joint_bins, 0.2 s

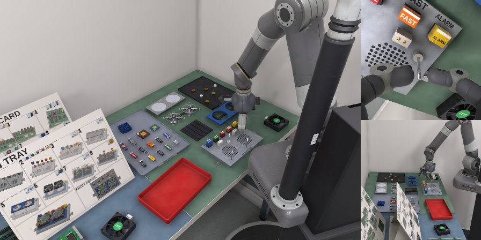R joints -55 15 -42 137 -3 39 29, 400 61 54, -1 -12 -99, 85 -52 5, 15, tips 0 -20 158, 30 116 164, 0 18 160, -30 116 164. Torso joints 737. Base. Camera -482 576 885, 75 -19 -63, -27 -96 -3

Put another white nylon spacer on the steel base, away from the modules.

129 116 124 116 108 149 113 30 128 128 128 128 130 126 128 128 128 128 129 127 128 128 128 128
